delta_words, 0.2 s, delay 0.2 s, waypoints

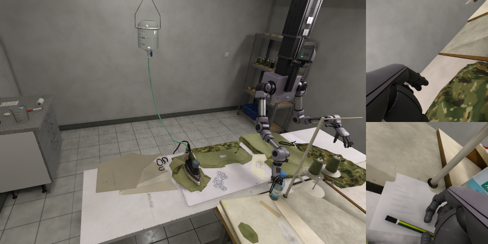R 789 1103 1094, -2 99 11, -3 10 -99, 6, tips 15 32 108, 22 62 109, 5 44 74, -11 40 66, -27 38 60. L 1416 911 1384, 14 95 -27, -12 28 95, 96, tips 15 12 123, 26 -105 124, 5 -106 125, -16 -106 122, -40 -102 103. Base. Camera 1890, 4 50 87, 100 -7 0

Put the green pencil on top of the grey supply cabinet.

R down 9 ccw 1 close 1t500499500i501500500m500500500r500500500l500500500 L right 0 cw 1t500500500i500500500m500500500 B500500500
